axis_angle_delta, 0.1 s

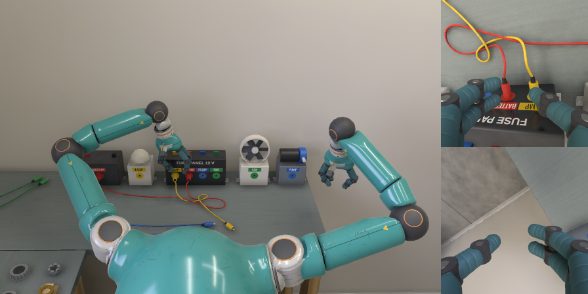R 471 -388 138, 28 -11 -95, 38 92 0, 32, tips 0 -25 145, 12 24 147, -12 24 146. L 515 148 103, 11 -23 -97, 6 97 -23, 32, tips 0 26 145, 12 -24 147, -12 -24 147. Base. Camera -678 -172 905, 86 12 -50, 15 -99 1

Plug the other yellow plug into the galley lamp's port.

right position: 0.0 0.0 0.0; gripper: 3.2; thumb: 0.0 -0.1 0.0; index: 0.0 0.1 0.0; middle: 0.0 0.0 0.0
left position: -0.9 -2.3 2.8; rotation: 0.41 -0.44 -0.80 19.3; gripper: 3.3; thumb: 0.0 0.0 0.0; index: 0.0 -0.1 0.0; middle: 0.0 -0.1 0.0
base: 0.0 0.0 0.0
